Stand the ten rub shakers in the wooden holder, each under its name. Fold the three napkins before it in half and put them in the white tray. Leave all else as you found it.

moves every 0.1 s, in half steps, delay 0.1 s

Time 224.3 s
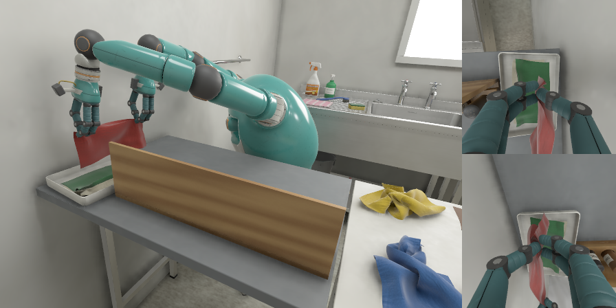C523 R425563472478597496583516446000t500494642i512507645m488509645e462523543 L398565431478598495418485556000t500505641i512491644m488492644e483526434

hold
hold
hold
hold
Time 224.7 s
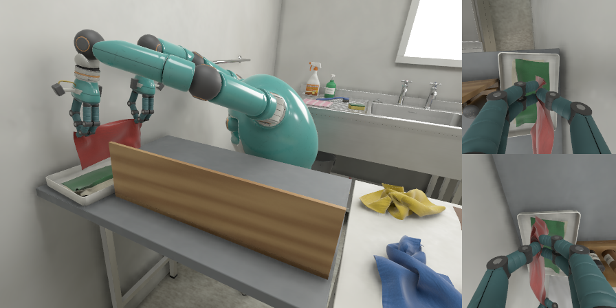C523 R425563472478597496582516446000t500494642i512507645m488509645e462523543 L398565431478598495418485556000t500505641i512491644m488492644e483526434

hold
hold
hold
hold
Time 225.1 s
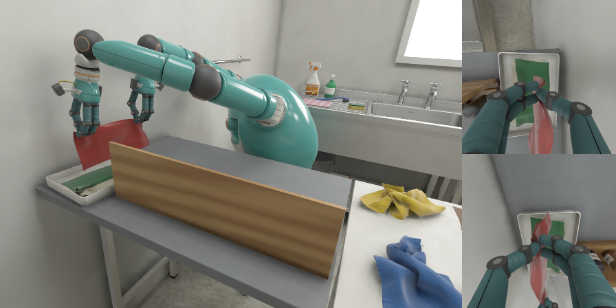C523 R425563472478597496582516446000t500494642i512507645m488509645e462523543 L398565431478598495418485556000t500505641i512491644m488492644e483526434

hold
hold
hold
hold
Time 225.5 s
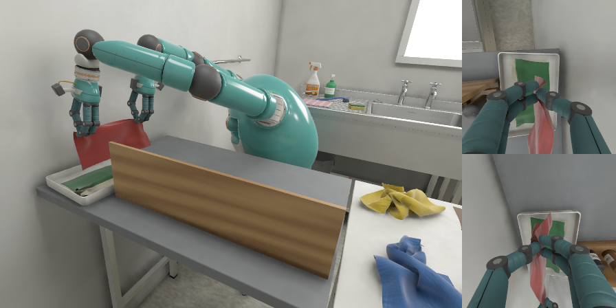C523 R424563472478597496582516446000t500494642i512507645m488509645e462523543 L398565431478598495418485556000t500505641i512491644m488492644e483526434

hold
hold
hold
hold
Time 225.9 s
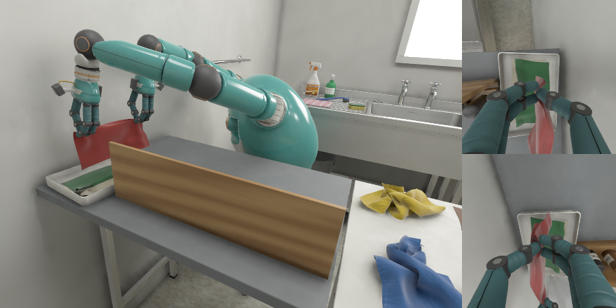C523 R424563472478597496582516446000t500494642i512507645m488509645e462523543 L398565431478598495418485556000t500505641i512491644m488492644e483526434

hold
hold
hold
hold
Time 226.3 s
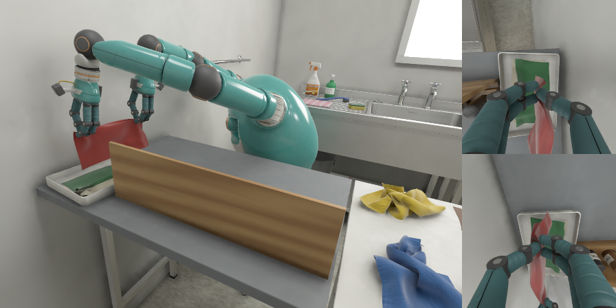C523 R424563472478597496582516446000t500494642i512507645m488509645e462523543 L398565431478598495418485556000t500505641i512491644m488492644e483526434

hold
hold
hold
hold
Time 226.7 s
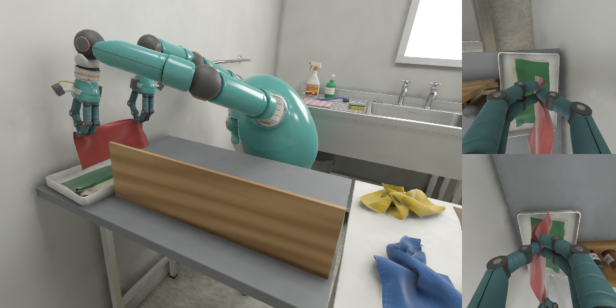C523 R424563472478597496582516446000t500494642i512507645m488509645e462523543 L398565431478598495418485556000t500505641i512491644m488492644e483526434

hold
R505500493497500500500 L503500495
R508502486494500501500 L506500487498500499500
R515506476493500503500 L512502477496500499500
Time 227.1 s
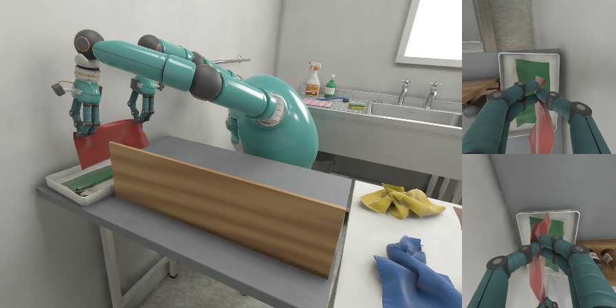C523 R425563471478597494582515445000t500494642i512507645m488509645e461523543 L398565430478598495418485556000t500505641i512491644m488492644e483526434

R520508468492500501500 L515506469496500499500
R525510459489500502500 L518506461496500499500
R526510457486500502500e514500488 L519506460494500498500
R526514457487500501500e515502489 L519508462494500498500e520496490
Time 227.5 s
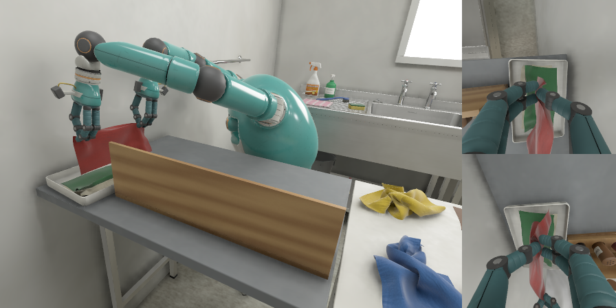C523 R430565463477596487582513444000t500494642i512507645m488509645e464524541 L402566423479597492418487556000t500505641i512491644m488492644e486527431

R525512461487500501500 L521508463494500498500e520498485
R522514466490500500500 L516506470494500498500e513500489
R517516476494500498500 L513510478495500497500
R512516484495500497500 L508510486495500497500
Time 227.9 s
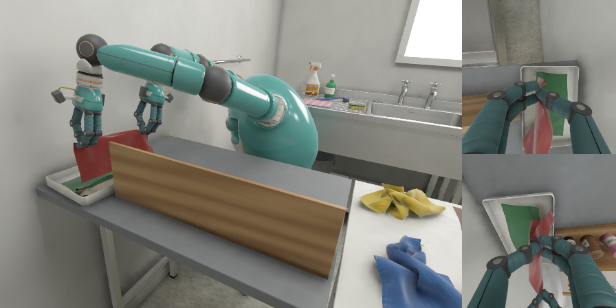C523 R434568455476595480582508443000t500494642i512507645m488509645e467525539 L406567415481597487418491557000t500505641i512491645m488492644e490527429

R509516491495500497500 L507512490496500495500
R505518496496500495500 L505514493496500495500
R502516497 L501514498498500496500
R496512502500500497500 L495514504
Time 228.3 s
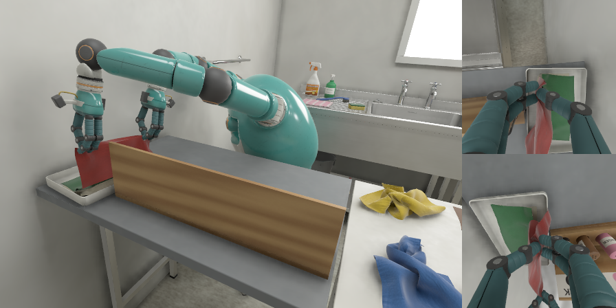C523 R436571453479595477582504443000t500494642i512507645m488509645e466527538 L407570413484598485418495557000t500505641i512491644m488492644e490527428

R487508508 L488512506501500498500
R478504514501500498500 L480512510
R473504517 L477512515501500498500
R472504519503500500500 L476512517503498500500
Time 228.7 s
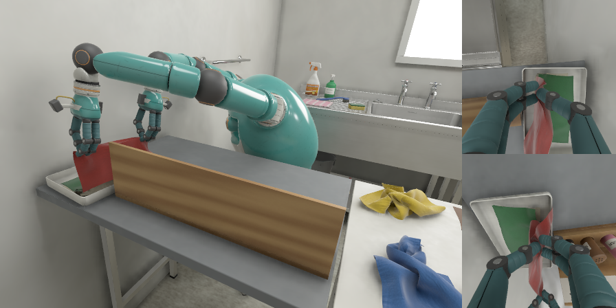C523 R433573455480595478582504443000t500494642i512507645m488509645e463528540 L404573415485598485418496557000t500505641i512491644m488492644e487529430

R472504519504500501500 L475514514503498500500
R472504519504500501500 L475516514504500501500
R472506519506500502500 L474516516504500501500
R469510520505500503500 L473518517504500501500
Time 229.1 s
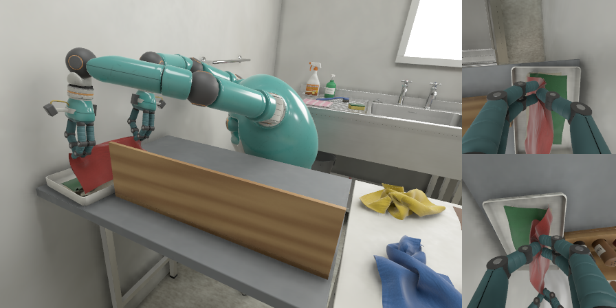C523 R427574459480596480582505443000t500494642i512507645m488509645e460528541 L399576419485598488418495556000t500505641i512491644m488492644e481530434

R469516520505498503500 L473522517504500501500
R469518520505500503500 L472526515506498502500
R469520520505500503500 L472528515505498503500
R471526521506500502500 L474530516505500503500
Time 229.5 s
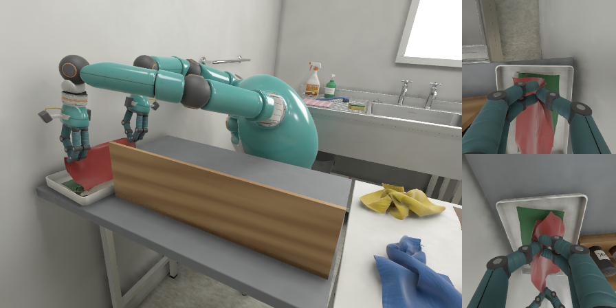C523 R420577464478596484582510444000t500494642i512507645m488509645e458530543 L393581422485599492417492555000t500505641i512491644m488492644e476534439

R472530519506500502500 L475534514506500502500
R475532514505500503500 L476534513506500502500
R478534514505500503500 L479532512506498502500
R484538513505500503500 L483532510505498503500
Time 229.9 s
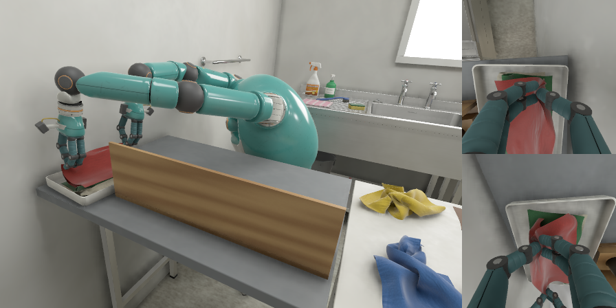C523 R414584468476596488582513444000t500494642i512507645m488509645e455534544 L388588426483599496417488555000t500505641i512492644m488492644e471538443

R486540510505500503500 L487534508503500502500i500515493
R487540508504500501500e502516494 L489534505503500502500
R491538506504500501500e501516496 L488530506503500502500
R494530505503500502500e497514498 L492524504
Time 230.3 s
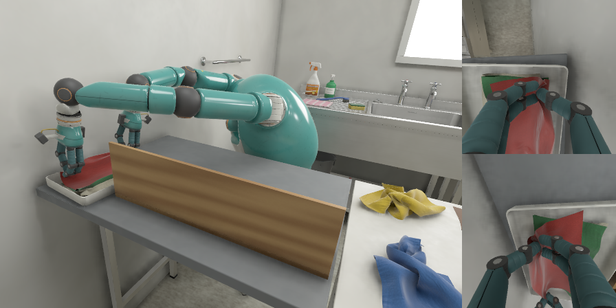C523 R410593470474596491582517445000t500494642i512507645m488509645e454538544 L385595428481598499417485554000t500505641i512492644m488492644e468542445

R497522505 L495516504502500501500
R496508502502500501500 L497506500
hold
hold
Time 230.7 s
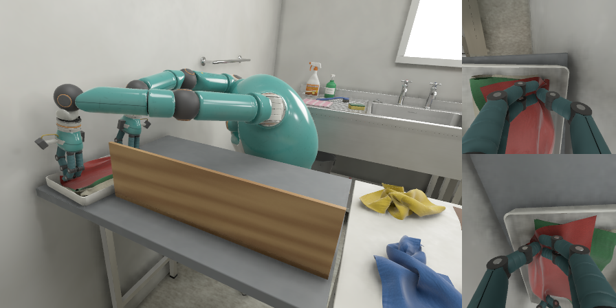C523 R409597470474596493582518445000t500494642i512507645m488509645e454540544 L384598428481598500417484554000t500505641i512492644m488492644e468545446

hold
R502492501 L500492503
R502484501502500501500 L500484503499500502500
R502474504 L502472504499500504500
R504468505503502502500 L501462506498502506500
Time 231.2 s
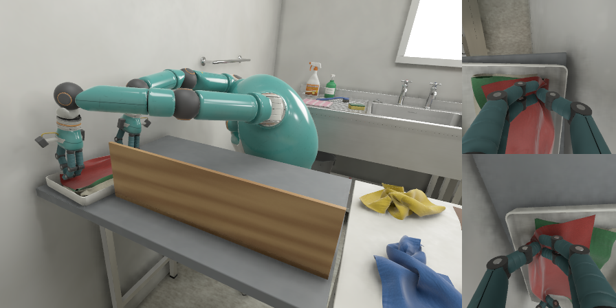C523 R409595471473596493582519445000t500494642i512507645m488509645e454539543 L384597429481598500417484554000t500505641i512492644m488492644e468544445

R504462505 L501458508497502508500
R504462505503502502500 L501458508497500508500
R503460507503502502500 L501456508499500509500
R503460510503502502500 L502456511499502509500
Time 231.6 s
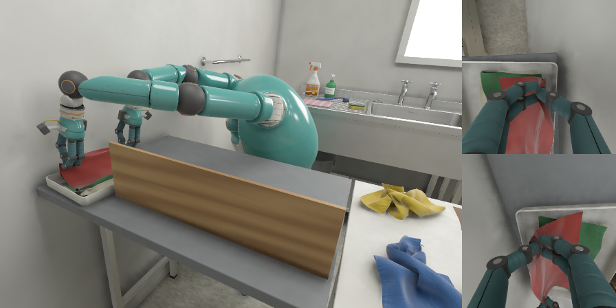C523 R410587472472596496581521445000t500494642i512507645m488509645e455536543 L384588430475597498419480555000t500505641i512492644m488492644e472539441

R502456511505502503500 L501454513499502509500
R502454511505502503500 L500452514497502510500
R502456511503502502500 L498454513497502510500
R502460511503502502500 L499458512499502509500
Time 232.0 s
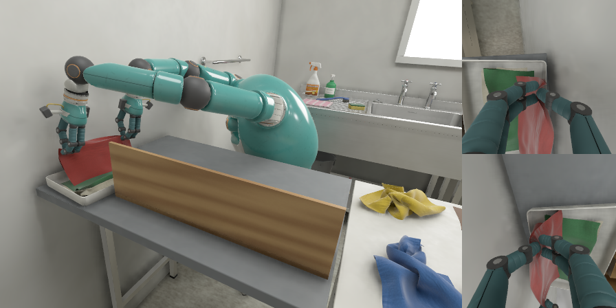C523 R411578474470595499579525445000t500494642i512507645m488509645e457531543 L384578433468595497421475556000t500505641i512492644m488492644e476534438

R500472510 L499468512500500507500
R501482506503500502500 L498478506499500504500
R500490503 L499490502
hold
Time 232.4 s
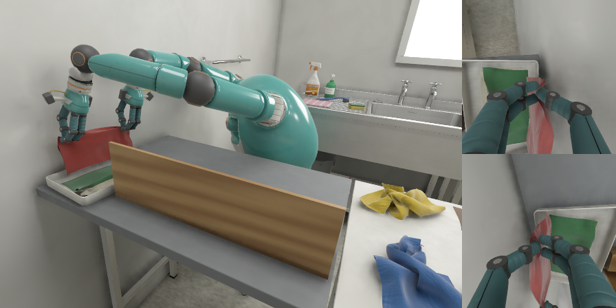C523 R411571476468595501579527444000t500494642i512507645m488509645e458528543 L384571435463593497423472557000t500505641i512492644m488492644e478531437

hold
hold
hold
hold
